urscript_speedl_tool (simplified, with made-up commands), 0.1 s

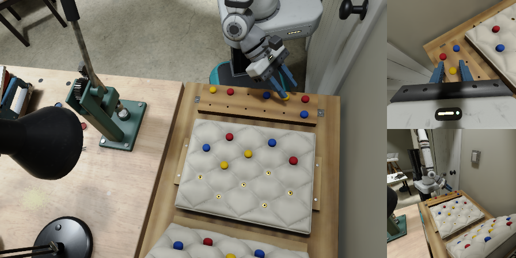R 148 693 440, 55 67 -50, -68 1 -74, 34. Camera 738, -15 89 43, 99 16 0

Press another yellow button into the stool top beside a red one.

speedl(in_tool([-0.004, -0.001, 0.002, 0.00, 0.00, 0.00]), a=5)
rq_move(175)
